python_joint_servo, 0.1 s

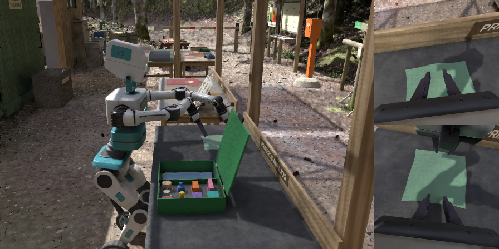R joints 91 -14 -91 67 -115 82 -105, 529 164 66, 46 6 -89, 14 -99 0, 40. L joints 91 20 -93 54 -107 69 -134, 726 192 67, 46 6 -89, 14 -99 0, 40. Torso joints 273. Base. Camera 574 -2058 903, -7 94 -33, 100 8 1
right.servo_j([1.584, -0.253, -1.591, 1.163, -2.012, 1.425, -1.829])
right.gripper.move(0.040)
left.servo_j([1.592, 0.346, -1.619, 0.943, -1.869, 1.201, -2.333])
left.gripper.move(0.040)
torso.move(0.273)
base.move(0.000, 0.000, 0.000)

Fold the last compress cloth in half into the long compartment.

right.servo_j([1.543, -0.283, -1.627, 1.079, -2.034, 1.365, -1.857])
left.servo_j([1.548, 0.303, -1.620, 0.831, -1.869, 1.139, -2.392])
